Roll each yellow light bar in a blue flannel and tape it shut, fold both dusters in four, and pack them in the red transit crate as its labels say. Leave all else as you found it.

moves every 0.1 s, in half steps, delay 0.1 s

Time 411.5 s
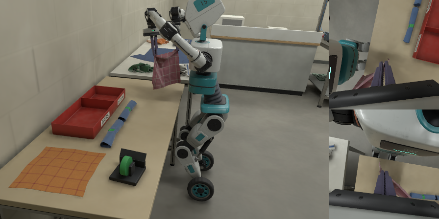C525 R530615758513598488487490401002e544564836 L490616713513598488403510477006e508566653

hold
hold
hold
hold
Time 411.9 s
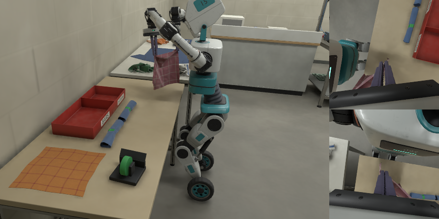C525 R530615758513598488487490401002e544564836 L490616713513598488403510477006e508566653

hold
hold
hold
hold
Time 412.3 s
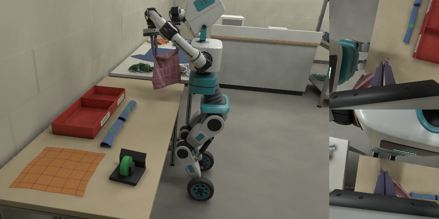C525 R530615758513598488487490401002e544564836 L490616713513598488403510477006e508566653

hold
hold
hold
hold
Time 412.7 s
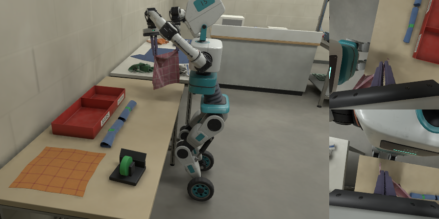C525 R530615758513598488487490401002e544564836 L490616713513598488403510477006e508566653

hold
hold
hold
hold
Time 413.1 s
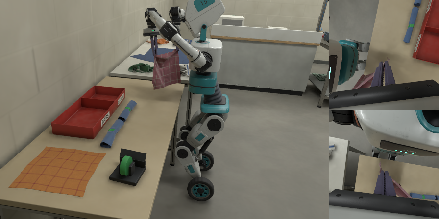C525 R530615758513598488487490401002e544564836 L490616713513598488403510477006e508566653

hold
hold
hold
hold
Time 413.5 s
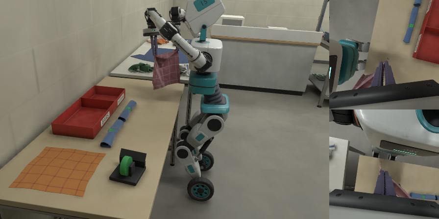C525 R530615758513598488487490401002e544564836 L490616713513598488403510477006e508566653

hold
hold
hold
hold
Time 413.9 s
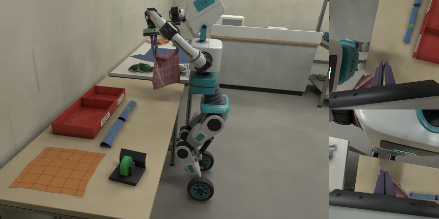C525 R530615758513598488487490401002e544564836 L490616713513598488403510477006e508566653

hold
hold
hold
hold
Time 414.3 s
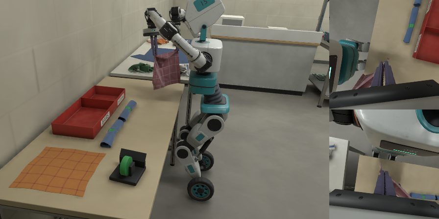C525 R530615758513598488487490401002e544564836 L490616713513598488403510477006e508566653

R496520506502504500500 L494520502500496502500
R493540510502506502500 L490540507502492504500
R491548513502508502500 L487548509502492504500
R489546513504508502500e501508510 L485546509502492504500e492510498
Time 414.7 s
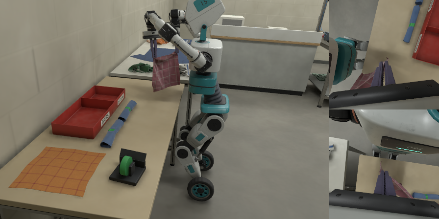C525 R528622760511599489483491402002e544567838 L488623714512599490404508473006e506568652

R487544515504506502500e500508508 L485544511502492504500e492508502
R483542517504506502500 L481542515502494504500e490510505
R479540521504504504500 L477540519502496504500
R475536524502504504500 L475536522502496504500
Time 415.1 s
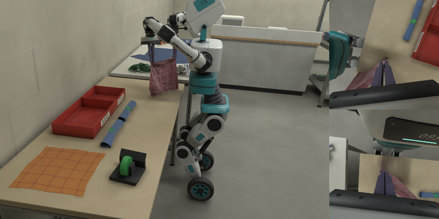C525 R525632763509599492479494403002e543569840 L484632718510599492405507469006e504570653

R476534526502502504500 L473534524502498504500
R474534526504502502500 L471534524502498504500
R471532524504502504500 L471532524502498504500
R473532524 L471532524504498504500
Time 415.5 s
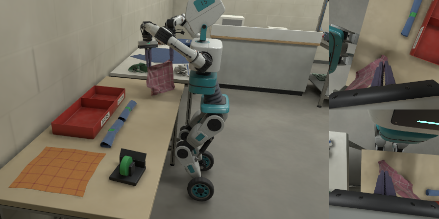C525 R519640769507600494477495403002e542573843 L478640723508600493406505467006e500574658

R474532526504502504500 L472534526504498504500
R472534528 L472534526502498506500
R472534526502500504500 L471534524e491510523
R474532526502500504500 L471530524502500504500e491510523
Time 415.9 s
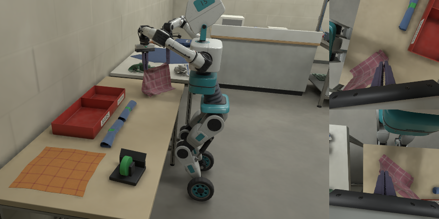C525 R512647774505600495476497403002e541578846 L472647729505600495406503466006e497577663

R474530526504500502500 L472530526504500504500e487516523
R472532526504500502500 L471532524e487518523
R472532526502500504500 L469534524502500504500
R472532528502500504500 L472532526502500504500
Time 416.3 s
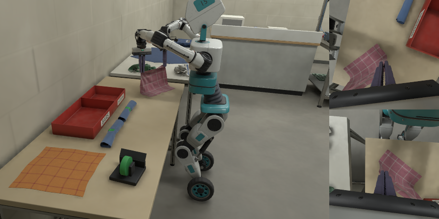C525 R506654780503600497476498403002e541581847 L465654734503600498406502466006e495581668

R472532526e498510504 L472532526502500504500
R472532526504500504500 L470532526502500504500
R474530526 L472532526502498504500
R475528524502500502500 L475528524502498504500
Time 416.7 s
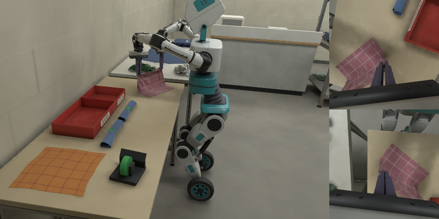C525 R500661786501600499476500403002e540584849 L459662740501600499406501466006e492587674

R483518515 L483518513
hold
hold
hold
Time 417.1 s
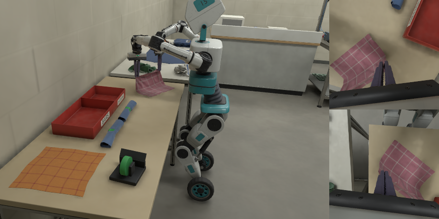C525 R498664788500600500476500403002e540586849 L457664742500600500406500466006e492588676

hold
hold
R516508495 L516508495
R532518492 L529516490
R537522490 L533520488e503494478
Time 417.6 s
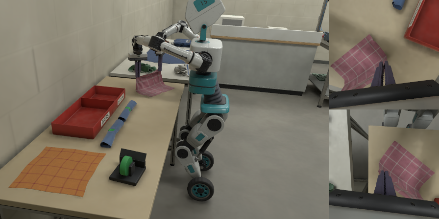C525 R501666787500600500476500403002e540586850 L460666741500600500406500466006e492588674

R533520488500500500500 L533522488500502500500e503494480
R529522486 L529522484e503496478
R525524482500498500500 L525524482500502500500
R523524481 L521524481500502500500
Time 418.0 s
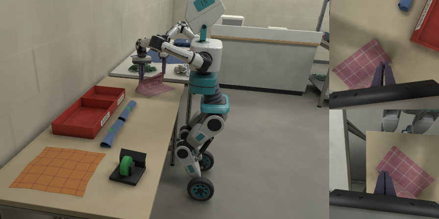C525 R508671783500600500477500403002e540587850 L467671738500600500406500467006e492587669

R523524483500496500500 L521524481500502500500
R521524483 L521524483500502500500
R519526483500498498500 L519526483
R517526483 L517526483500502500500
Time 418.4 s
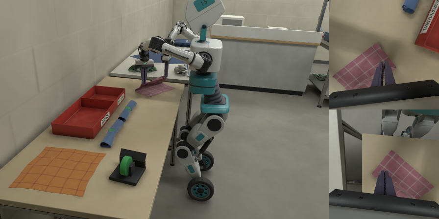C525 R512676779500600500479500402002e537588848 L471676734500600500405500468006e492589664

R517526485500496500500 L515526485500504498500
R513524489e487500489 L513524487
R511524491500498500500 L511524489500502500500
R511524491500498500500 L511526489
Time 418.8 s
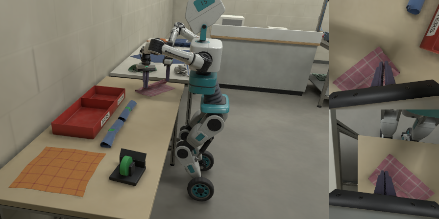C525 R515682777500600500480500402002e533589845 L474682731500600501404500470006e492591661

R511526489 L511528489498502500500
R511526489500496500500 L509526489498504500500
R511524491 L509522491e500502498
R506514496 L506514496
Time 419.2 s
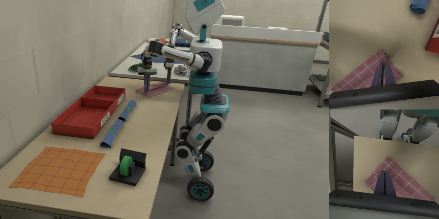C525 R517687774500600500482500402002e531591844 L476687729500600500404500472006e491592661

R502504500
hold
hold
R506504496 L506502494
R511506491 L509506489
